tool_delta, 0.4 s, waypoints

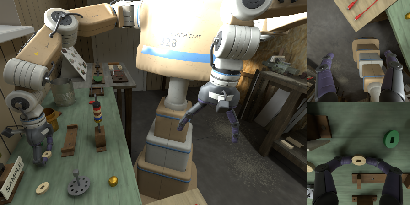R -344 456 382, 0 100 0, -27 0 96, 31, tips 0 -24 129, 0 24 130. L 169 264 331, 0 100 0, -97 0 25, 126, tips 0 75 146, 0 -74 147. Base. Camera 454, 4 48 88, 100 -8 0

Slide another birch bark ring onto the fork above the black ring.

R498500497500500500483t500506498i500491496 L500500500 B500500500
